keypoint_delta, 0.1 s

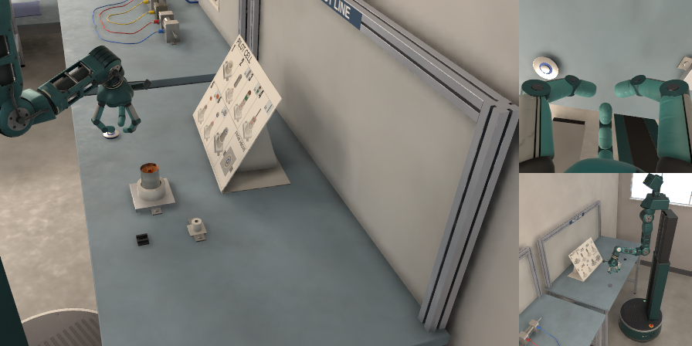R -358 807 1326, 1 100 -1, 2 -1 -100, 27, tips 0 -22 137, 19 11 137, -19 11 137. Base. Camera 887, 2 58 82, 100 -4 0

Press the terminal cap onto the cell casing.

R477514542489499506506501499t500500500i500500500m500500500 B500500500
